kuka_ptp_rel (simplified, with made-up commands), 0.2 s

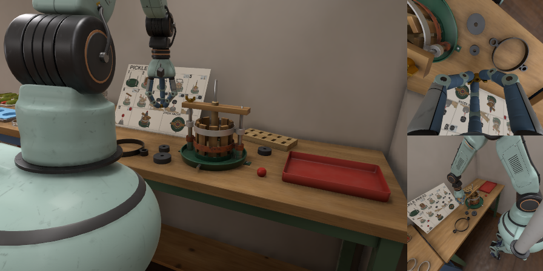R joints -15 24 110 -2 41 -75, 442 119 167, 0 0 -100, -3 100 0, 11, tips 0 -11 144, 14 9 144, -11 5 146. Torso joints 315. Base. Camera -321 -384 366, 86 39 -32, 42 -91 2

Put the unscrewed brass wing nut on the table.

PTP_REL {A1 -2.05, A2 6.79, A3 -4.75, A4 -0.70, A5 -2.17, A6 9.01}
GRIP(0.0)
SET_middle({middle_x 1.1, middle_y -0.8, middle_z 0.0})
